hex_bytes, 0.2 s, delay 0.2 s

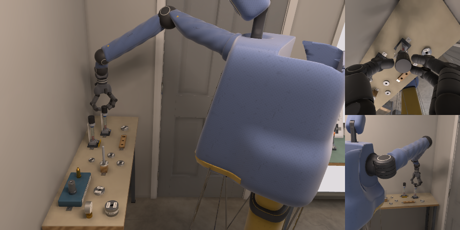R -388 738 1521, 1 100 1, 77 -1 64, 37, tips 0 -30 158, 15 29 160, -15 29 160. Base. Camera 913, 3 44 90, 100 -6 0

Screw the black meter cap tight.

7FC7F57FF7FF7FB5D7D108007CE8028007CC8008007E3800800800800
